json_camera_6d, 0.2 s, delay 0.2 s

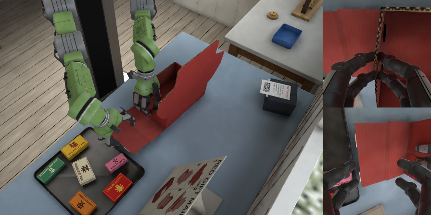R -142 79 1028, 26 30 92, 60 -79 9, 66, tips 18 -41 146, 18 41 147, -18 41 147, -18 -41 147. L -52 6 1124, 1 78 63, 66 -48 58, 0, tips 18 5 146, 18 -8 147, -18 -6 146, -18 7 146. Base. Camera 976, 1 -60 -80
{"right": {"position": [-0.142, 0.079, 1.028], "rotation": [-0.754, -0.529, 0.389, 0.602, -0.793, 0.090], "gripper": 0.066, "thumb": [0.018, -0.041, 0.146], "index": [0.018, 0.041, 0.147], "middle": [-0.018, 0.041, 0.147], "ring": [-0.018, -0.041, 0.147]}, "left": {"position": [-0.052, 0.006, 1.124], "rotation": [-0.753, -0.407, 0.517, 0.658, -0.478, 0.581], "gripper": 0.000, "thumb": [0.018, 0.005, 0.146], "index": [0.018, -0.008, 0.147], "middle": [-0.018, -0.006, 0.146], "ring": [-0.018, 0.007, 0.146]}, "base": [0.000, 0.000, 0.000]}

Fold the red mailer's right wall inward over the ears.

{"right": {"position": [-0.145, 0.049, 1.066], "rotation": [-0.698, -0.576, 0.425, 0.657, -0.751, 0.060], "gripper": 0.066, "thumb": [0.018, -0.041, 0.146], "index": [0.018, 0.041, 0.147], "middle": [-0.018, 0.041, 0.147], "ring": [-0.018, -0.041, 0.147]}, "left": {"position": [-0.033, -0.036, 1.142], "rotation": [-0.708, -0.449, 0.545, 0.706, -0.441, 0.554], "gripper": 0.000, "thumb": [0.018, -0.008, 0.139], "index": [0.018, 0.013, 0.136], "middle": [-0.018, 0.012, 0.137], "ring": [-0.018, -0.011, 0.136]}, "base": [0.000, 0.000, 0.000]}
